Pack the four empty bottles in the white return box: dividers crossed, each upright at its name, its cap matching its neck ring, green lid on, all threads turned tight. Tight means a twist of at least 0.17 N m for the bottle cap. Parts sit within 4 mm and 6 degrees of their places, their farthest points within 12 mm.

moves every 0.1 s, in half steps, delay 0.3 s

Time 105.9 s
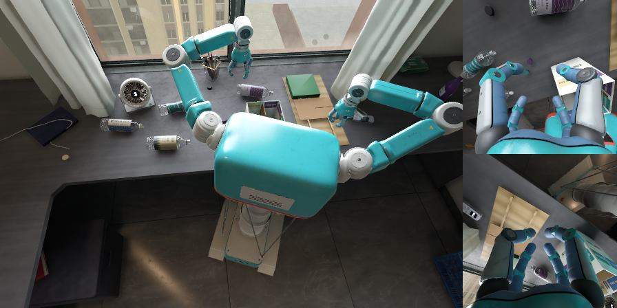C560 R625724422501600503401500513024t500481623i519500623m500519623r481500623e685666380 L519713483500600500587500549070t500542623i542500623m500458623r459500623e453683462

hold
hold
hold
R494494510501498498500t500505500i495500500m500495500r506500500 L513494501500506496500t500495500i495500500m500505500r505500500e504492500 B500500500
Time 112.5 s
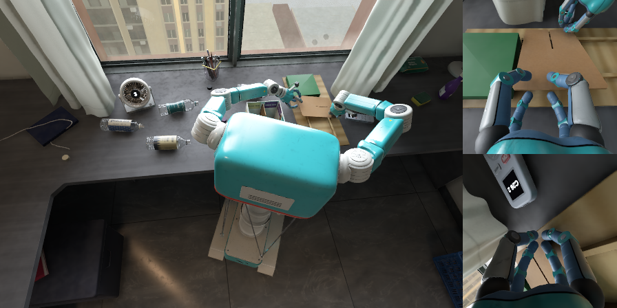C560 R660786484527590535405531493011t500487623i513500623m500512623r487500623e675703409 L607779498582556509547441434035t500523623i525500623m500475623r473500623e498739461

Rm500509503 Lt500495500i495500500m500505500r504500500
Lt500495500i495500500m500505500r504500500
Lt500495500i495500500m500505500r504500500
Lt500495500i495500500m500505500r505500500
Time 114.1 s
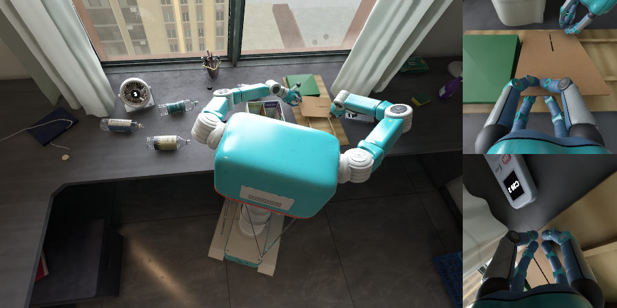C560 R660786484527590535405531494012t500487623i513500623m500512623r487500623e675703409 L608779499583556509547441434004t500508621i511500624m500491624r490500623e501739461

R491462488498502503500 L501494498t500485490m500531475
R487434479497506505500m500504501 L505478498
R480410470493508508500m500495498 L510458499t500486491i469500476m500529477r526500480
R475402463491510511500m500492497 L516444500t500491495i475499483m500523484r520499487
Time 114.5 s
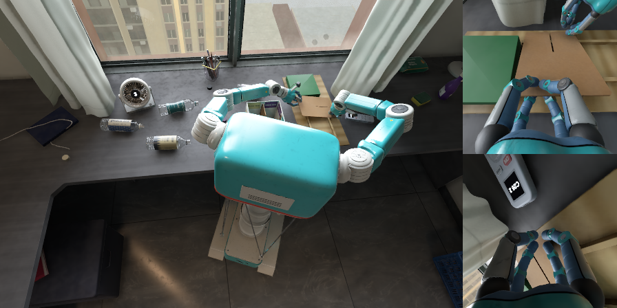C560 R660784483526590534405530493018t500487623i513500623m500519626r487500623e675702409 L608779499583555510547441434002t500507620i510500624m500492623r491500622e500739460

R471400458490512513500 L521438503i475499483r519499487
R469400453490514513500e508440474 L529434502i475499483r519499487
R468402450489516515500 L528430500i476499483m500523484r519499487
R466406446487516515500 L523422497497498501500
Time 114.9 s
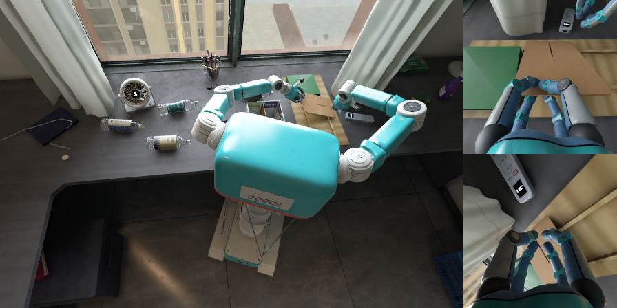C560 R655765476522593528403523498015t500487623i513500623m500516624r487500623e679692404 L611770499583555509547441434002t500507620i509500623m500492623r492500622e501735462

R462408444487516515500 L509410492494496503500i477499484r518499488
R461410443487518515500 L487396481489492508500
R460412441485518514500 L470384472485490510500
R459416438486518513500e497458477 L462384465482486511500
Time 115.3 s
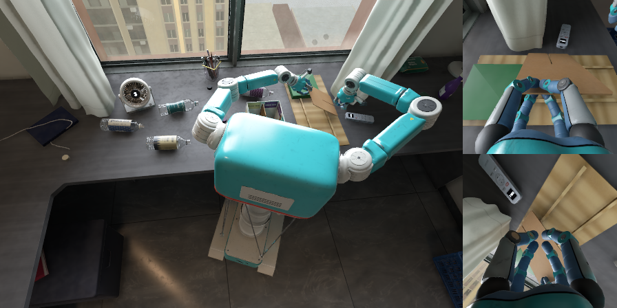C560 R648745465514597518401513508013t500487623i513500623m500513623r487500623e681680398 L616755499582556509548441435002t500508621i508500623m500493623r492500621e506727465

R459418438487516511500 L457386462480484512500
R460424441487514511500 L453388457476482514500
R465436448488512509500 L448392454475480516500i477499484r518499488
R478454462493508505500 L447396452474478518500t500490494i475499482m500524483r519499487
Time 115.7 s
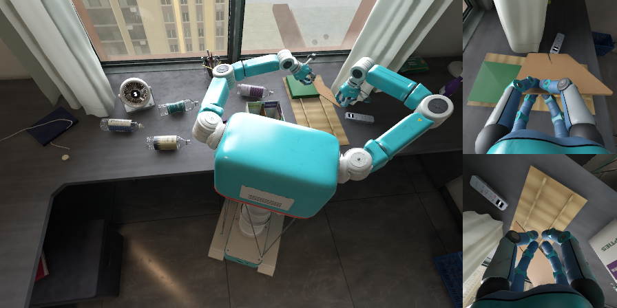C560 R639727452506600507402504520013t500487623i513500623m500513623r487500623e681671392 L610731493576564509558438447002t500508621i508500623m500493623r492500621e501711470

R488472477496504503500 L442400449474476518500i476499482r519499487
R494488490 L439404445473472519500t500491494i477499483m499523484r518499488
L436408443472470521500t500490494i475499482m499524483r519499487
R498498499 L433412439471468523500t500488493i473499479m499526480r522499485
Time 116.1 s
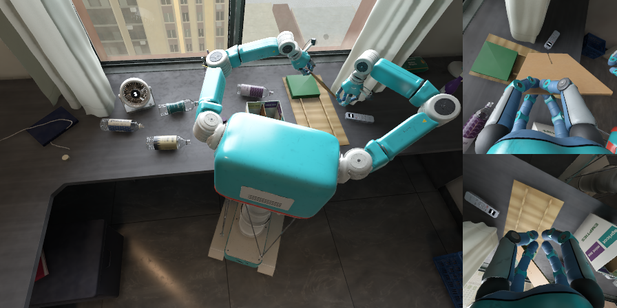C560 R632715442501600500404501527013t500487623i513500623m500513623r487500623e680666388 L598709483567574508572438469001t500508621i508500623m500493623r492500621e495695471

L428416436473464524500t500486491i470499476m499529477r524499482
L425424433474460526500t500485490i469499474m499530475r525499480
L422430431475458527500i469499474m499530475r525498481
L420438430477454528500i469499474m499530476r525498481
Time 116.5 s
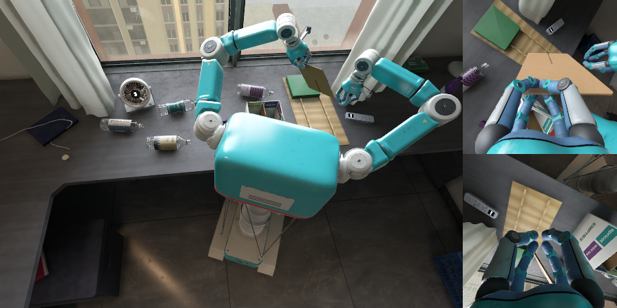C560 R632714442500600500404500528013t500487623i513500623m500513623r487500623e680665388 L583690471552585506585448500001t500507621i508500623m500493623r492500621e491678468

L417448428478450531500i469499474m499530476r525498481e476432466
L414460424480448532500i469498474m499530476r525498481e466428458
L416476425484448532500i469498474m499530476r525498481e457428450
L419498427489448533500i469498474m499530476r525498481e457446455
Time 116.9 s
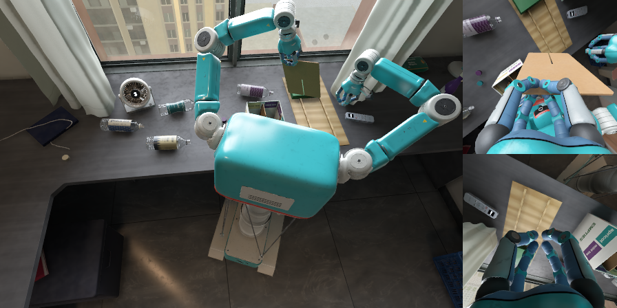C560 R632714442500600500404500528013t500487623i513500623m500513623r487500623e680665388 L565677456531595504588469536001t500507621i508500623m500493623r492500621e487663463

L430514437492454527500i469498474m499530476r525498482e465468469
L453520457494470519500t500486491i469498474m499530476r525498482
L474518476496484511500t500487491i470498475m499528477r523498483
L490510490499492506500t500492495i476498482m499522484r517498489
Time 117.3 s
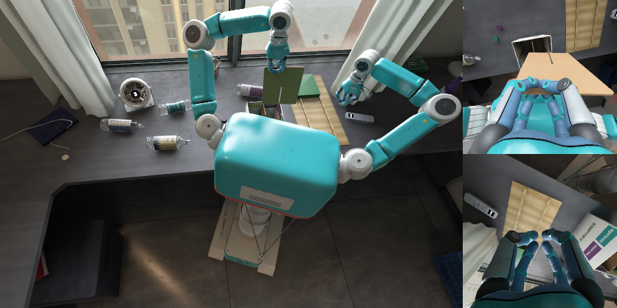C560 R631714442500600500404500528013t500487623i513500623m500513623r487500623e680665388 L546674440507600502571494570001t500507621i508500623m500493623r492500621e478649453

Li476498482m499522484r517498489
Li476498482m499523484r517498489
Li476498482m498523484r517498489
L501498498i476498482m498523484r517498489
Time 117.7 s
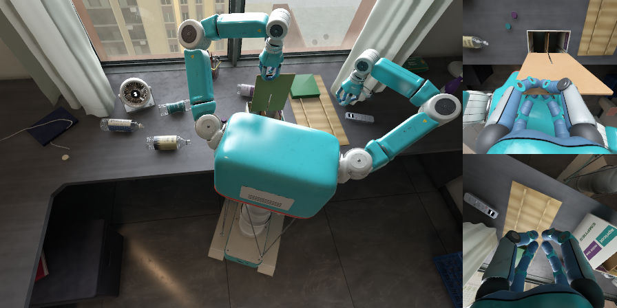C560 R632714442500600500404500528013t500487623i513500623m500513623r487500623e680665388 L541678436499600500563500578001t500508621i508500623m500493623r492500621e474647451

L506502501498500503500i476498482m498523484r517497489
L511506501496500507500i476498482m498523484r517497489
L513510501496498507500i476498482m498523484r517497489
L512512500497498505500i476498482m498523484r517497489
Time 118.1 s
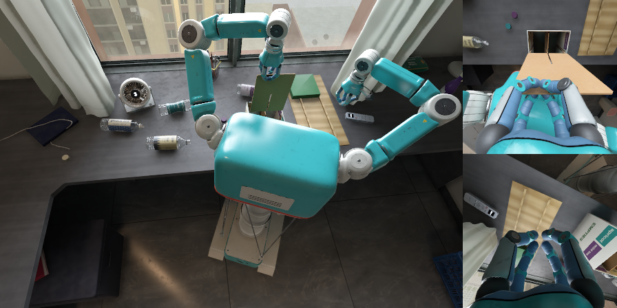C560 R631714442500600500404500528013t500487623i513500623m500513623r487500623e680665388 L541678436499600500563501578001t500508621i508500623m500493623r492500621e475647451

L507512499498500503500i476498482m498523484r517497489
L503510499i476498482m498523484r517497489
L505508498i476497482m498523484r517497490
L507506499i476497482m498523484r517497490
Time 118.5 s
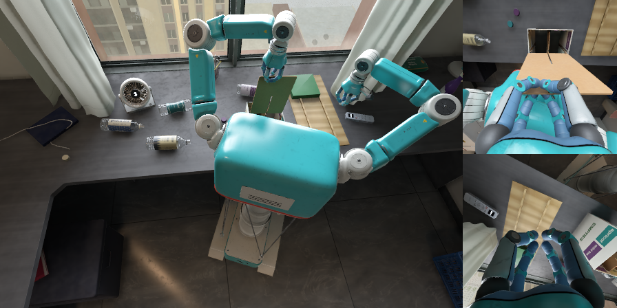C560 R632714442500600500404500528013t500487623i513500623m500513623r487500623e680665388 L544680437494600497562506578001t500508621i508500623m500493623r492500621e479648452

L507504499501500498500i475497481m498523483r517497489
L503502499502500497500i475497482m498523484r517497489
L495502497501500494500i475497482m498523484r517497489
L487502495499500493500i475497482m498523484r517497489
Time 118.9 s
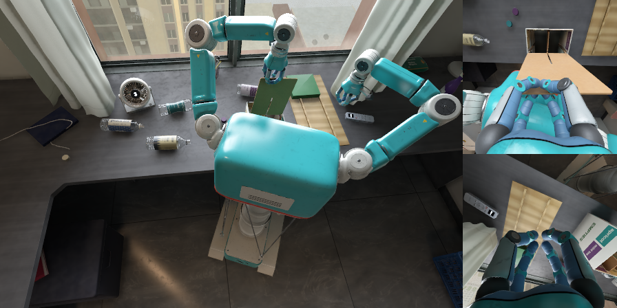C560 R632714442500600500404500528013t500487623i513500623m500513623r487500623e680665388 L545683437494600497562506578001t500508621i508500623m500493623r492500622e480648453

L484502496499500493500i475497482m498523484r517497489
L485502498501500494500i475497482m498523484r517497489
L488502498501500494500t499492496i475497482m498523484r517497489
L490500497501500494500t499492496i475497482m498523484r517497489
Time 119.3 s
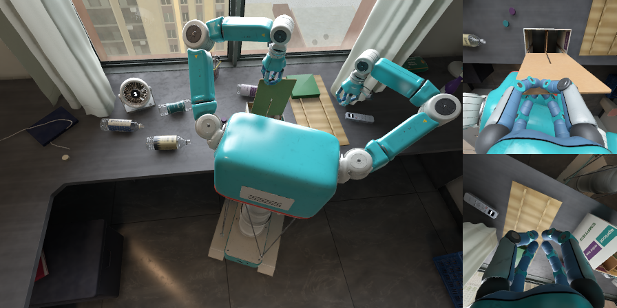C560 R632714442500600500404500528013t500487623i513500623m500513623r487500623e680665388 L544684437498600497562503578002t500508621i508500623m500493623r492500622e478649453

Lt499492495i475497481m498523483r517497489
Lt499492495i475497481m498523483r517497489
Lt499492495i475497481m498523483r517497489
Lt499492495i475497481m498523483r517497489
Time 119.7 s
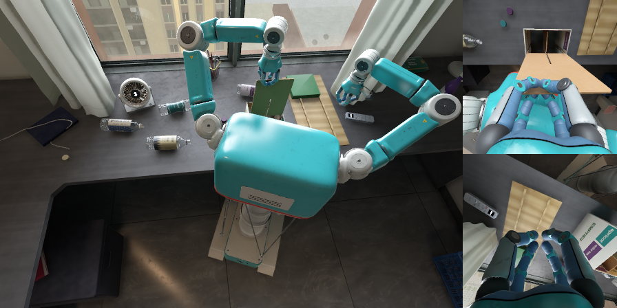C560 R631714442500600500404500528013t500487623i513500623m500513623r487500623e680665388 L542685437502600498562500578002t500508621i508500623m500493623r492500622e473650453

L497498498t499492495i475497481m498523483r517497489
L495500497501498498500t499492495i475497481m498523483r517497489
L493502496t499492495i475497481m498523483r517497489
L495504497501500498500t499492496i475497481m497523483r517497489
L497506498501500498500t499492496i475497481m497523483r517497489
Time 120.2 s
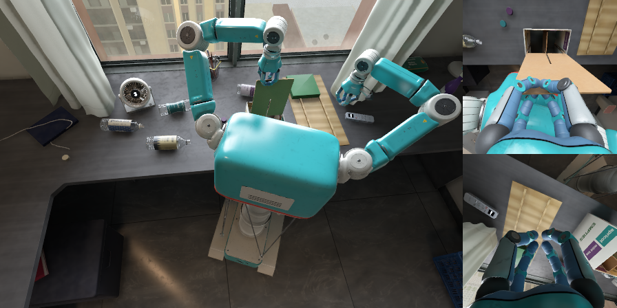C560 R632714442500600500404500528013t500487623i513500623m500513623r487500623e680665388 L541685437502600498562500578002t500508621i508500623m500493623r492500622e472650453

L498508499t499492496i475497481m497523483r517497489
L498508499t499492495i475497481m497523483r517497489
L501508498t499492495i475497481m497524483r517497489
L501506498t499492495i475497481m497524483r517497489
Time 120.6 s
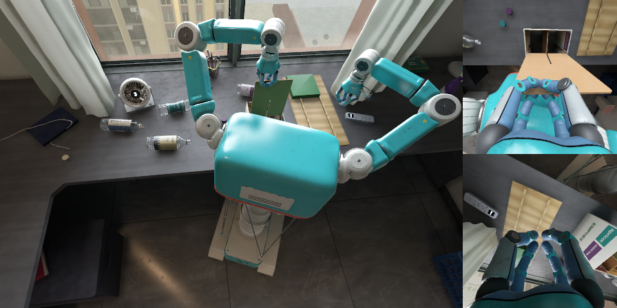C560 R632714442500600500404500528013t500487623i513500623m500513623r487500623e680665388 L540686436504600499562499579002t500508621i508500623m500493623r492500622e471651453

L499506497t499492495i475497481m497524483r517497489
L498506499t499492496i475497481m497524483r517497489
L498506499t499492496i475497481m497524483r517497489
L501504498t499492496i475497481m497524483r517497489
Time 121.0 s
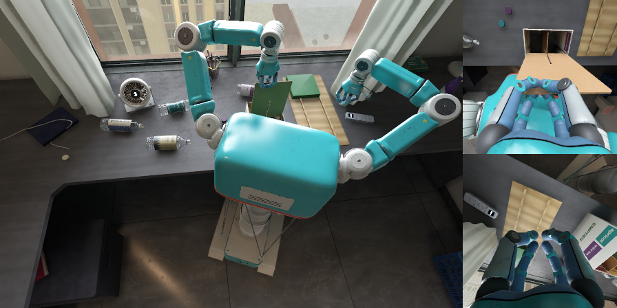C560 R632714442500600500404500528013t500487623i513500623m500513623r487500623e680665388 L541688436504600499562499579002t500508621i508500623m500493623r492500622e470652454

Lt499492495i475497481m497524483r517497489
Lt499492495i475497481m497524483r517497489
Lt499492495i475497481m497524483r517497489
L498498499t499492496i475497481m497524483r517497489
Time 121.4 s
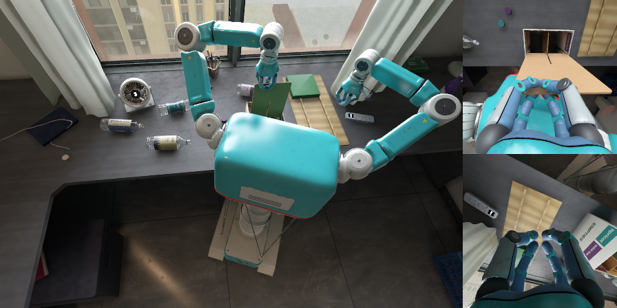C560 R632714442500600500404500528013t500487623i513500623m500513623r487500623e680665388 L540690436504600499562499579002t500508621i508500623m500493623r492500622e470652454

L498502499t499492496i475497481m497524483r517497489
L499512497t499492496i475497481m497524483r517497489
L499524497t499492495i475497481m497524483r517497489
L498536499499500497500t499492495i475497481m497524483r517497489
